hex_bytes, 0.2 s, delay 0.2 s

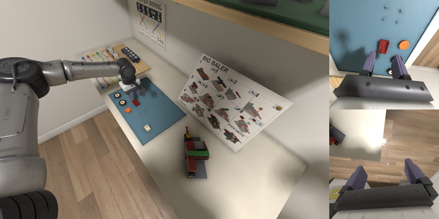R 351 285 -118, 0 100 0, 83 0 -55, 94. L -177 515 479, 0 100 -1, -78 0 -63, 42. Base. Head 34 54. Camera 603, 0 81 59, 100 0 0

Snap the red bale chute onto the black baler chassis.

80080080080080080000080280487A8008008008D8800800800800800
